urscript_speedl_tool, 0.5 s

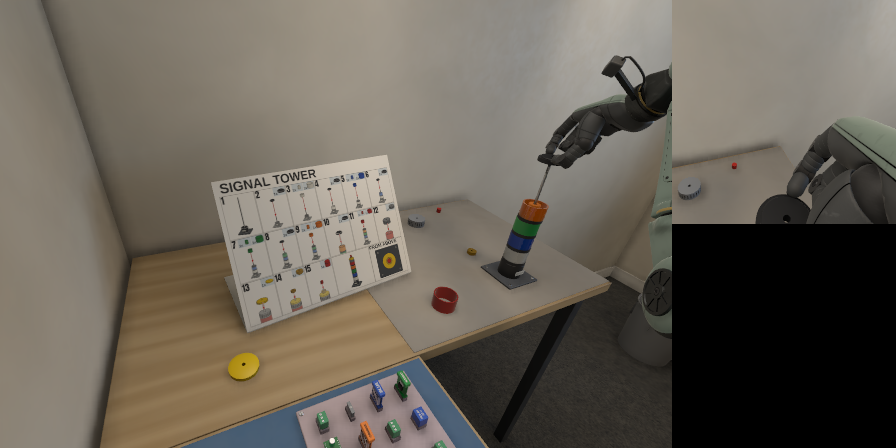R 464 208 670, -40 90 16, 33 -2 94, 28, tips 22 24 129, 22 87 131, 8 54 76, -14 52 68. Base. Camera 515, 2 50 87, 100 -4 0

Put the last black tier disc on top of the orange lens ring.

speedl(in_tool([-0.037, -0.004, 0.082, 0.00, 0.00, 0.00]), a=5)
rq_move(227)
set_thumb([0.000, 0.000, 0.000])
set_index([0.000, 0.000, 0.000])
set_middle([0.000, 0.000, 0.000])
set_ring([0.000, 0.000, 0.000])
set_base([0.000, 0.000, 0.000])
